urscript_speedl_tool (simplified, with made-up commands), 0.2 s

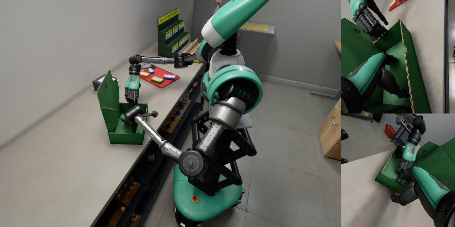R -180 658 929, -3 100 -6, -4 -6 -100, 44, tips 15 17 124, 21 77 125, 5 76 123, -13 78 122, -27 80 110. L -184 730 753, -12 99 -1, 29 2 -96, 96, tips 14 12 122, 21 -106 124, 4 -106 125, -13 -107 122, -28 -104 102. Base. Camera 1594, 2 63 77, 100 -3 0

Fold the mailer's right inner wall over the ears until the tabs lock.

right: speedl(in_tool([-0.001, -0.006, 0.027, 0.00, 0.00, 0.00]), a=5)
right: rq_move(135)
right: set_thumb([0.000, 0.000, 0.000])
right: set_index([0.000, 0.000, 0.000])
right: set_middle([0.000, 0.000, 0.000])
right: set_ring([0.000, 0.000, 0.000])
right: set_little([0.000, 0.000, 0.000])
left: speedl(in_tool([0.000, 0.000, 0.000, 0.00, 0.00, 0.00]), a=5)
left: rq_move(0)
left: set_thumb([0.006, -0.010, 0.001])
left: set_index([0.000, 0.000, 0.000])
left: set_middle([0.000, 0.000, 0.000])
left: set_ring([0.000, 0.000, 0.000])
left: set_little([0.000, 0.000, 0.000])
set_base([0.000, 0.000, 0.00])
